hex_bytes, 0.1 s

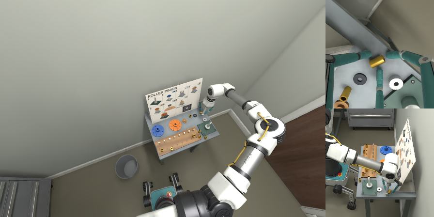R 335 912 507, 0 100 0, 53 0 -85, 37, tips 0 -26 199, 18 11 199, -23 13 199. Base. Camera 1723, 0 86 52, 100 0 0

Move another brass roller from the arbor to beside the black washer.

7EC8207928017FE82AD0D8008357F27CB7E77EF83D7DB7F1800800800
